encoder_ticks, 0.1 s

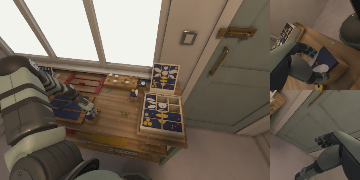R joints 153 -12 -60 123 -57 -9 -17, 430 -355 359, 0 0 -100, 100 0 0, 81, tips 13 -10 103, 18 89 104, 3 90 105, -11 90 102. L joints 129 55 -26 90 -23 -49 -128, 329 450 79, 0 0 -100, -9 100 0, 48, tips 13 -11 105, 20 -71 106, 6 -71 105, -8 -34 53. Torso joints 797. Base. Head 26 49. Camera 125 37 727, 59 29 -75, 44 -90 0
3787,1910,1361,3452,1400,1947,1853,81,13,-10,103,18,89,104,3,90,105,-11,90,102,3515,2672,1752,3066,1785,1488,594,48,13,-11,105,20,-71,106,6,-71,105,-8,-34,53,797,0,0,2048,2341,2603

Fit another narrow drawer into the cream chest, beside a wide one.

3787,1911,1360,3452,1400,1947,1851,81,13,-10,103,18,89,104,3,90,105,-11,90,102,3634,2630,1667,3116,1777,1458,616,33,14,-32,101,19,-60,105,5,-58,103,-8,-34,51,797,0,0,2048,2341,2602
